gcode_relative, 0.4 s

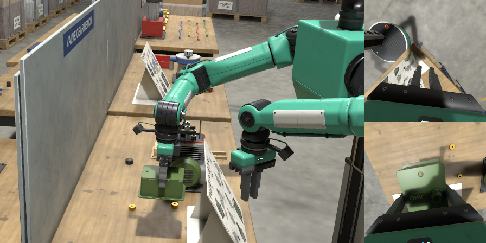R 597 -29 208, 3 -1 -100, -25 -97 1, 94. L 453 324 319, -1 0 -100, 92 39 -1, 19. Base. Camera 924 1454 933, -23 -91 -34, -97 23 6

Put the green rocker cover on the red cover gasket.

T1 G91 G1 X-27.5 Y-54.5 Z97.2 A-0.4 B-0.4 C0.0 S84.4
